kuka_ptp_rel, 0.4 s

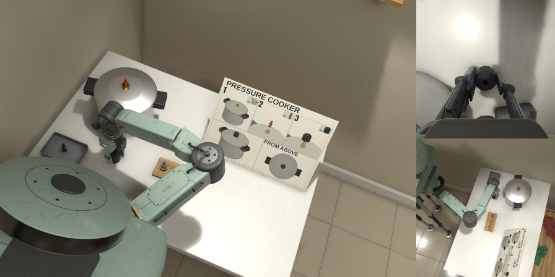R joints 35 99 -98 120 -86 79 6, 611 168 775, 0 0 -100, -97 22 0, 40. Torso joints 619. Base. Camera -121 -265 2185, 56 9 -83, 35 -93 13

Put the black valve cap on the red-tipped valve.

PTP_REL {A1 0.76, A2 2.47, A3 4.31, A4 0.02, A5 4.22, A6 2.51, A7 -4.05}
GRIP(30.9)
